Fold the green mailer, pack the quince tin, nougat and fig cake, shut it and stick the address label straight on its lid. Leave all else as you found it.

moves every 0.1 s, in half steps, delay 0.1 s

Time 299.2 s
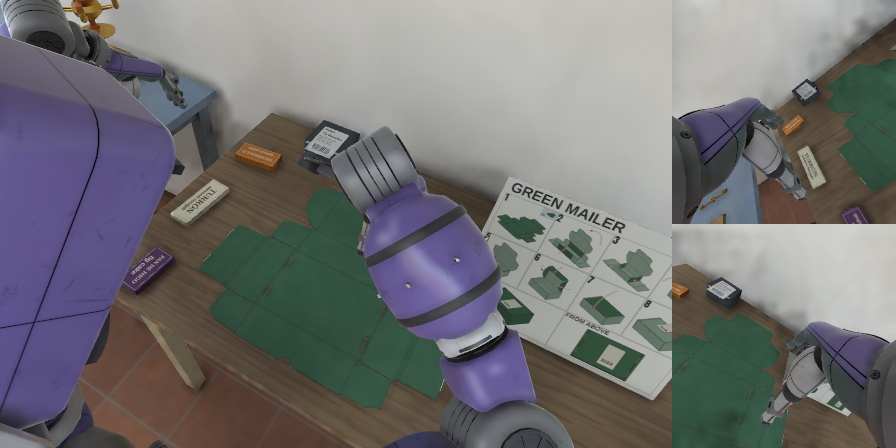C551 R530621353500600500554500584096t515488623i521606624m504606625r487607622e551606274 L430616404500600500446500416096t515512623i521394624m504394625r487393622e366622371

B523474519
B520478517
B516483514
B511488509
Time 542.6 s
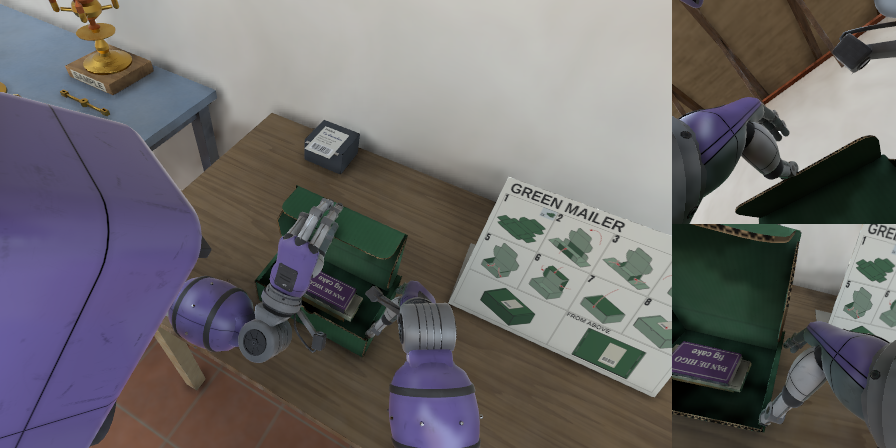C551 R537678342467593514561509579096t517486622i523606624m506606625r490540566e538659246 L506632357549486586507599513043t515481624i523423626m507423625r490460566e414668346

L497528495
hold
L502502501t499505500
hold
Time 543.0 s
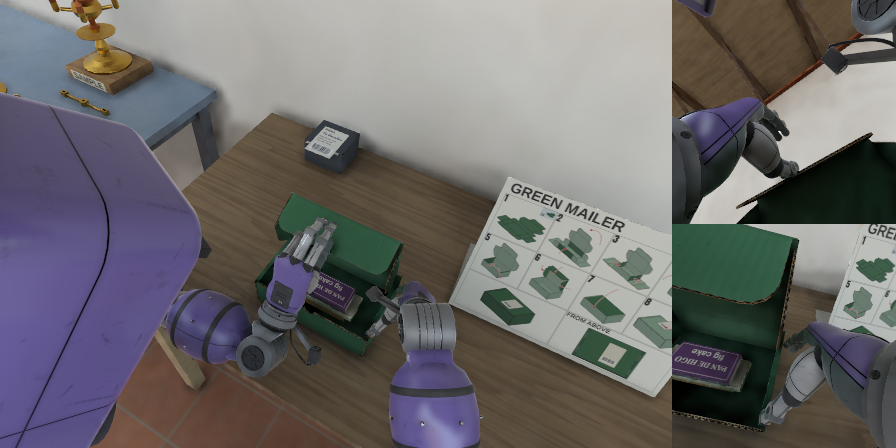C551 R537678342467593514561509579096t517486622i523606624m506606625r490540566e538659246 L506637355549486586507599512044t516482625i523423626m507423625r490460566e413669345

hold
Lt499505500
hold
hold
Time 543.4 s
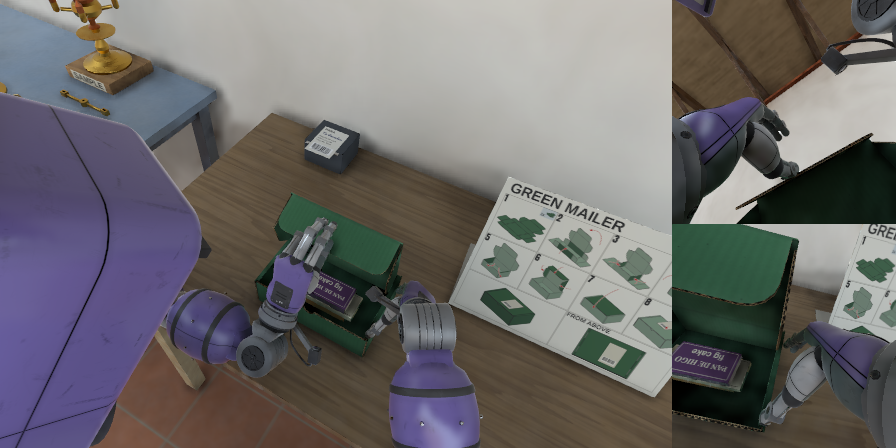C551 R537678342467593514561509579096t517486622i523606624m506606625r490540566e538659246 L506637355549486586507599512045t515483625i523423626m507423625r490460566e413669345

hold
Lt498505499
hold
hold
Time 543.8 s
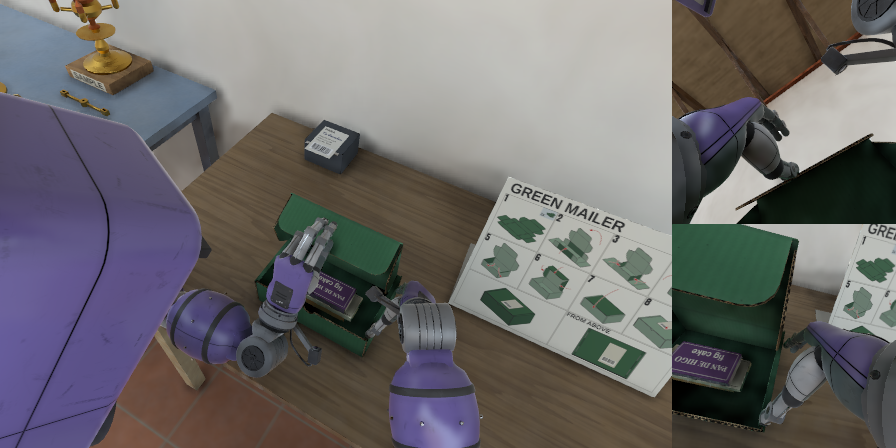C551 R537678342467593514561509579096t517486622i523606624m506606625r490540566e538659246 L506637355549486586507599512046t515484624i523423626m507423625r490460566e413669345

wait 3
Lt499503501
hold
Lt499502501
hold
